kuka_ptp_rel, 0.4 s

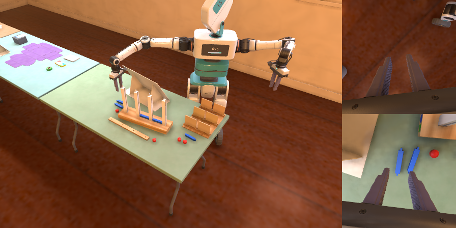R joints 82 95 -98 53 100 -78 73, 247 -764 161, 0 0 -100, 91 -42 0, 42. L joints 129 67 -114 97 106 -101 141, 429 400 363, 0 0 -100, -92 -39 0, 32. Torso joints 397. Base. Camera 1855 -226 1334, -75 -5 -66, -7 100 1

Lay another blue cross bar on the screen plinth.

R: PTP_REL {A1 -9.93, A2 -6.41, A3 -10.14, A4 -6.48, A5 16.05, A6 13.69, A7 -4.65}
L: PTP_REL {A1 0.01, A2 0.05, A3 0.00, A4 0.03, A5 -0.01, A6 0.00, A7 -0.01}
